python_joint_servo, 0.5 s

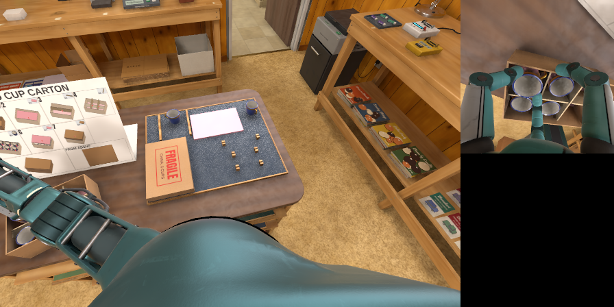R joints -53 60 48 23 -77 140, 429 524 86, 4 -2 -100, 5 -100 3, 58, tips 0 -34 152, 36 21 152, -32 19 154. Torso joints 496. Base. Camera 99 -16 658, 54 -13 -83, -23 -97 0
arm.servo_j([-0.928, 1.051, 0.836, 0.397, -1.340, 2.447])
arm.gripper.move(0.058)
arm.move_thumb(0.000, -0.034, 0.152)
arm.move_index(0.036, 0.021, 0.152)
arm.move_middle(-0.032, 0.019, 0.154)
torso.move(0.496)
base.move(0.000, 0.000, 0.000)

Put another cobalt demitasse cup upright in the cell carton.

arm.gripper.move(0.063)
arm.move_thumb(0.000, -0.038, 0.152)
arm.move_middle(-0.033, 0.018, 0.154)
